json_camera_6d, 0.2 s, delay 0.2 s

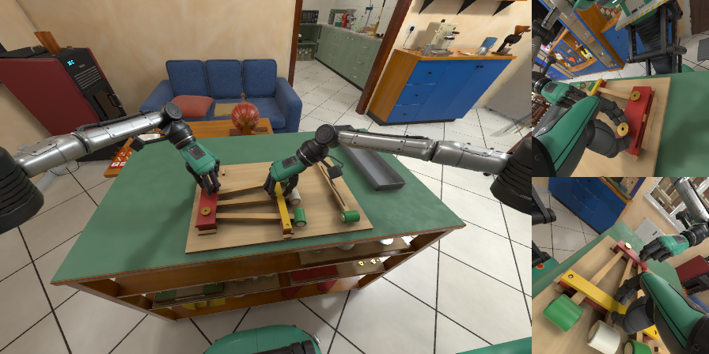R 44 53 556, -7 71 70, -99 5 -16, 18, tips 15 30 124, 24 63 125, 6 63 125, -10 43 56, -22 42 51. L -184 32 549, 0 73 68, -81 -40 43, 25, tips 15 -27 124, 24 -67 125, 6 -68 126, -10 -43 56, -22 -42 51. Base. Head -8 37. Camera 485, 2 -71 -71
{"right": {"position": [0.044, 0.053, 0.556], "rotation": [0.147, 0.702, -0.697, -0.986, 0.051, -0.156], "gripper": 0.018, "thumb": [0.015, 0.030, 0.124], "index": [0.024, 0.063, 0.125], "middle": [0.006, 0.063, 0.125], "ring": [-0.010, 0.043, 0.056], "little": [-0.022, 0.042, 0.051]}, "left": {"position": [-0.184, 0.032, 0.549], "rotation": [-0.584, 0.558, -0.590, -0.812, -0.397, 0.428], "gripper": 0.025, "thumb": [0.015, -0.027, 0.124], "index": [0.024, -0.067, 0.125], "middle": [0.006, -0.068, 0.126], "ring": [-0.010, -0.043, 0.056], "little": [-0.022, -0.042, 0.051]}, "base": [0.000, 0.000, 0.000], "head": [-0.142, 0.645]}

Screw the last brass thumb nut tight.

{"right": {"position": [0.044, 0.054, 0.557], "rotation": [0.148, 0.701, -0.698, -0.986, 0.050, -0.158], "gripper": 0.003, "thumb": [0.015, 0.038, 0.122], "index": [0.023, 0.058, 0.124], "middle": [0.006, 0.060, 0.124], "ring": [-0.010, 0.044, 0.056], "little": [-0.021, 0.041, 0.051]}, "left": {"position": [-0.183, 0.032, 0.547], "rotation": [0.243, 0.687, -0.684, -0.970, 0.189, -0.155], "gripper": 0.037, "thumb": [0.015, -0.021, 0.124], "index": [0.024, -0.072, 0.125], "middle": [0.006, -0.073, 0.125], "ring": [-0.010, -0.041, 0.062], "little": [-0.021, -0.040, 0.057]}, "base": [0.000, 0.000, 0.000], "head": [-0.143, 0.646]}
